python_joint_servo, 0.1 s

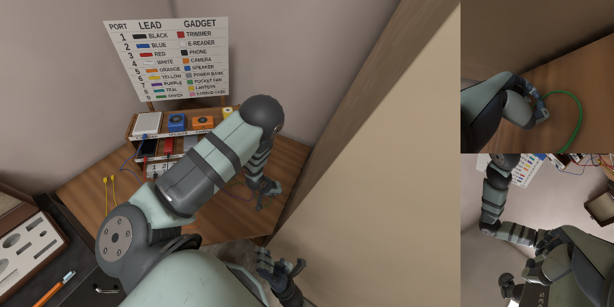R joints -6 29 130 111 23 -64 29, 230 6 1011, 13 1 99, -20 98 2, 14, tips 15 21 91, 14 58 92, 6 36 62, -9 34 55. L joints 116 -8 -3 113 -21 32 -41, 475 123 801, 10 13 -99, -76 65 1, 0, tips 15 -30 90, 16 -47 91, 6 -38 55, -8 -34 50. Torso joints 734. Base. Head 40 49. Camera 113 50 1464, 50 42 -76, 64 -77 0
right.servo_j([-0.101, 0.498, 2.265, 1.945, 0.398, -1.116, 0.507])
right.gripper.move(0.014)
right.move_thumb(0.015, 0.021, 0.091)
right.move_index(0.014, 0.058, 0.092)
right.move_middle(0.006, 0.036, 0.062)
right.move_ring(-0.009, 0.034, 0.055)
left.servo_j([2.023, -0.147, -0.050, 1.968, -0.368, 0.553, -0.712])
left.gripper.move(0.000)
left.move_thumb(0.015, -0.030, 0.090)
left.move_index(0.016, -0.047, 0.091)
left.move_middle(0.006, -0.038, 0.055)
left.move_ring(-0.008, -0.034, 0.050)
torso.move(0.734)
base.move(0.000, 0.000, 0.000)
head.move(0.699, 0.862)

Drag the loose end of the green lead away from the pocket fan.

right.move_thumb(0.015, 0.020, 0.091)
right.move_index(0.014, 0.057, 0.092)
right.move_middle(0.006, 0.037, 0.062)
right.move_ring(-0.009, 0.034, 0.054)
left.servo_j([2.021, -0.147, -0.049, 1.969, -0.368, 0.556, -0.712])
left.gripper.move(0.014)
left.move_thumb(0.014, -0.021, 0.092)
left.move_index(0.014, -0.058, 0.092)
left.move_middle(0.006, -0.037, 0.062)
left.move_ring(-0.008, -0.033, 0.055)
head.move(0.697, 0.862)
